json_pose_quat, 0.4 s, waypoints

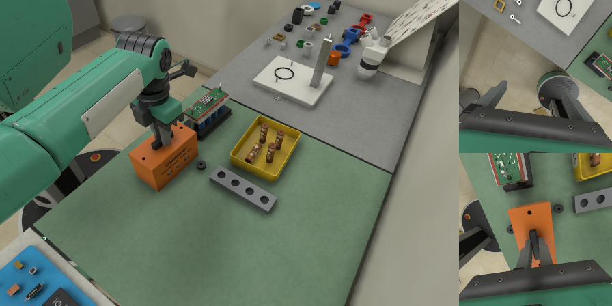R 467 -102 104, -1 0 -100, 90 -44 -1, 14. L 479 403 305, 0 0 -100, 0 -100 0, 110. Camera 686 -494 582, -10 62 -78, 98 19 3
{"right": {"position": [0.467, -0.102, 0.104], "rotation": [0.002, -0.847, -0.531, 0.004], "gripper": 0.014}, "left": {"position": [0.479, 0.403, 0.305], "rotation": [0.002, 1.000, 0.000, -0.001], "gripper": 0.110}}

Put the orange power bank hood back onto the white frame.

{"right": {"position": [0.467, -0.103, 0.122], "gripper": 0.006}}
